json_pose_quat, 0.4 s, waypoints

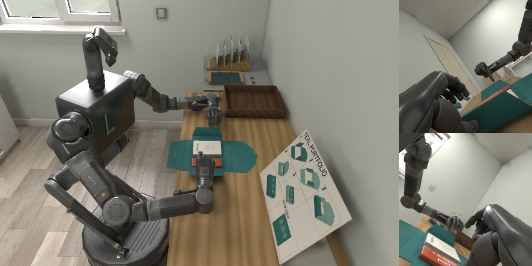R 462 45 96, -31 78 -54, -20 51 84, 52, tips 17 -3 121, 15 84 125, 6 44 75, -10 40 66, -21 39 60. L 395 347 62, 31 -76 -57, -22 53 -82, 46, tips 14 -17 125, 21 -77 125, 4 -77 125, -13 -78 121, -27 -80 110. Base. Camera 771 -752 907, -30 74 -61, 93 38 1
{"right": {"position": [0.462, 0.045, 0.096], "rotation": [0.088, 0.165, -0.863, -0.469], "gripper": 0.052, "thumb": [0.017, -0.003, 0.121], "index": [0.015, 0.084, 0.125], "middle": [0.006, 0.044, 0.075], "ring": [-0.010, 0.040, 0.066], "little": [-0.021, 0.039, 0.060]}, "left": {"position": [0.395, 0.347, 0.062], "rotation": [0.090, -0.171, 0.869, -0.455], "gripper": 0.046, "thumb": [0.014, -0.017, 0.125], "index": [0.021, -0.077, 0.125], "middle": [0.004, -0.077, 0.125], "ring": [-0.013, -0.078, 0.121], "little": [-0.027, -0.080, 0.110]}, "base": [0.000, 0.000, 0.000]}

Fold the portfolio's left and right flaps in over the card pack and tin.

{"right": {"position": [0.472, 0.019, 0.069], "rotation": [0.083, 0.167, -0.878, -0.441], "gripper": 0.040, "thumb": [0.015, 0.009, 0.125], "index": [0.015, 0.085, 0.125]}, "left": {"thumb": [0.015, -0.016, 0.125], "ring": [-0.013, -0.077, 0.121]}}
